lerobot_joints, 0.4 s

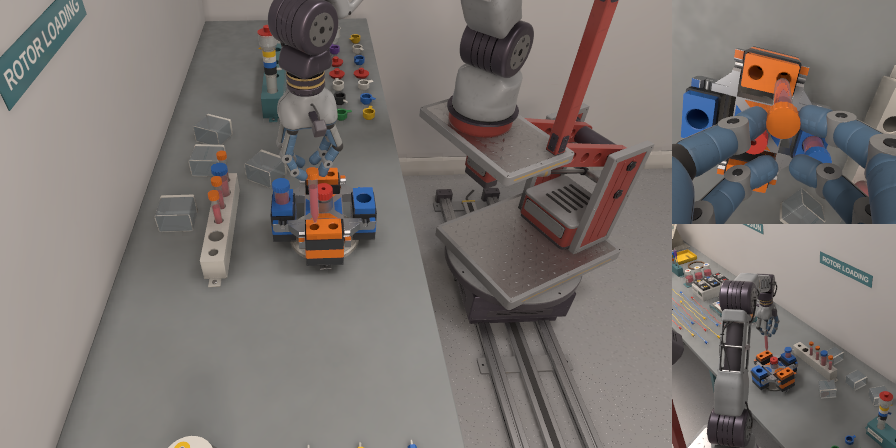R joints -18 28 89 0 63 28, 855 178 240, 0 0 -100, 99 -17 0, 17, tips 18 -17 147, 18 17 147, -18 11 145, -18 -12 145. Torso joints 376. Base. Camera 1157 858 785, -34 -65 -68, -89 46 0
{"j1.pos": -17.7, "j2.pos": 28.4, "j3.pos": 89.0, "j4.pos": -0.1, "j5.pos": 62.7, "j6.pos": 27.6, "grip.pos": 14, "thumb_x.pos": 18.3, "thumb_y.pos": -16.6, "thumb_z.pos": 146.9, "index_x.pos": 18.4, "index_y.pos": 16.5, "index_z.pos": 146.7, "middle_x.pos": -18.4, "middle_y.pos": 10.9, "middle_z.pos": 145.4, "ring_x.pos": -18.4, "ring_y.pos": -12.2, "ring_z.pos": 145.3, "t1.pos": 376.0, "forward.pos": 0.0, "left.pos": 0.0, "turn_left.pos": 0.0}

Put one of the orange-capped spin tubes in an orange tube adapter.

{"j1.pos": -18.1, "j2.pos": 29.7, "j3.pos": 91.3, "j4.pos": -1.4, "j5.pos": 58.9, "j6.pos": 28.7, "grip.pos": 2, "thumb_x.pos": 18.3, "thumb_y.pos": -14.6, "thumb_z.pos": 146.9, "index_x.pos": 18.4, "index_y.pos": 14.6, "index_z.pos": 145.7, "middle_x.pos": -18.4, "middle_y.pos": 13.0, "middle_z.pos": 146.2, "ring_x.pos": -18.4, "ring_y.pos": -14.1, "ring_z.pos": 146.1, "t1.pos": 376.0, "forward.pos": 0.0, "left.pos": 0.0, "turn_left.pos": 0.0}
